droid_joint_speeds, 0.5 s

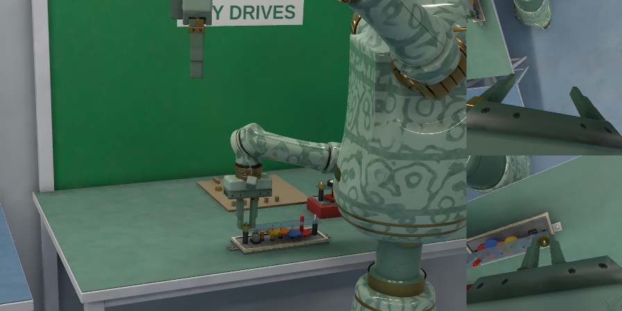R joints -3 8 -5 110 53 -129 129, 319 -246 865, 0 0 -100, 97 26 0, 20. L joints 136 42 -115 94 160 -115 84, 444 242 1336, 0 0 -100, 0 100 0, 110. Torso joints 466. Base. Camera 435 1553 1550, -4 -96 -27, -100 4 3

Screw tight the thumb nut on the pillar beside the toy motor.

[0.01, -0.01, 0.01, 0.00, 0.00, -0.01, 0.01, 0.72, 0.00, 0.00, 0.00, 0.00, 0.00, 0.00, 0.00, 0.00, 0.000, 0.000, 0.000, 0.000]
